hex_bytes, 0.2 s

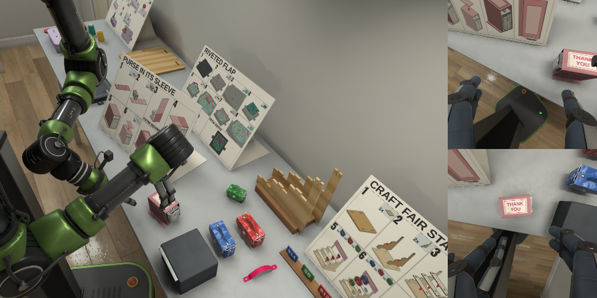R -126 700 557, -2 100 3, 74 4 -67, 87, tips 0 -53 146, 12 51 147, -12 51 147. L -251 754 608, 20 84 50, 82 13 -55, 126, tips 0 75 146, 12 -74 147, -12 -74 147. Base. Camera 1725, 6 69 73, 100 -9 0

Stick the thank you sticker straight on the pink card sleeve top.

7BC7FB7C18008008004A7800800800800800800800800800800800800800800800000800800800800800800800800800800800800
